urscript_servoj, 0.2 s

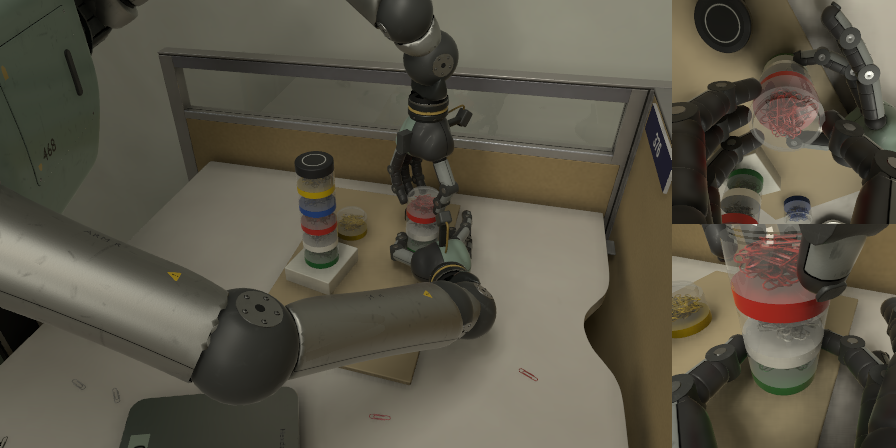R joints 64 17 -94 54 -13 51 138, 620 106 39, -7 98 -19, 99 9 6, 51, tips 0 -36 144, 23 78 145, 0 33 147, -23 77 145. L joints 118 9 -137 81 -51 33 -76, 617 114 114, 0 0 -100, 52 -85 0, 53, tips 0 37 145, 23 -26 147, 0 -33 146, -23 -23 146. Torso joints 636. Base. Camera 468 -632 609, 0 81 -59, 100 -4 -5
servoj([1.1195, 0.3017, -1.6347, 0.9445, -0.2348, 0.8908, 2.4089]) # right
rq_move(153) # right
set_thumb([0.000, -0.036, 0.144]) # right
set_index([0.023, 0.078, 0.145]) # right
set_middle([0.000, 0.033, 0.147]) # right
set_ring([-0.023, 0.077, 0.145]) # right
servoj([2.0624, 0.1642, -2.3993, 1.4219, -0.8896, 0.5744, -1.3349]) # left
rq_move(148) # left
set_thumb([0.000, 0.037, 0.145]) # left
set_index([0.023, -0.026, 0.147]) # left
set_middle([0.000, -0.033, 0.146]) # left
set_ring([-0.023, -0.023, 0.146]) # left
set_torso([0.636])
set_base([0.000, 0.000, 0.0000])

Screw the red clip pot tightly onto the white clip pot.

servoj([1.1197, 0.3017, -1.6360, 0.9448, -0.2340, 0.8917, 2.4065]) # right
rq_move(182) # right
set_thumb([0.000, -0.006, 0.135]) # right
set_middle([0.000, -0.013, 0.127]) # right
set_ring([-0.023, 0.078, 0.145]) # right
servoj([2.0623, 0.1573, -2.4053, 1.4143, -0.8917, 0.5779, -1.8237]) # left
rq_move(177) # left
set_thumb([0.000, 0.025, 0.143]) # left
set_index([0.023, -0.019, 0.145]) # left
set_middle([0.000, -0.029, 0.146]) # left
set_ring([-0.023, -0.017, 0.144]) # left
